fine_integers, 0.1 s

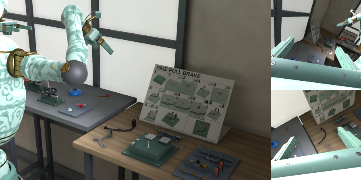R 304 -461 1231, 60 -32 -73, -44 -90 3, 110. L 452 117 1224, 20 -98 -7, -97 -20 12, 110. Base. Camera -994 -1238 1647, 84 40 -37, 44 -90 2
30364,-46109,123098,26880,-6136,10458,11000,45167,11698,122352,14572,-10554,12317,11000,0,0,0

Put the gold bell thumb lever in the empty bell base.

30347,-45990,123153,26867,-6130,10468,11000,45149,11798,122346,14560,-10551,12320,11000,-370,-3032,300
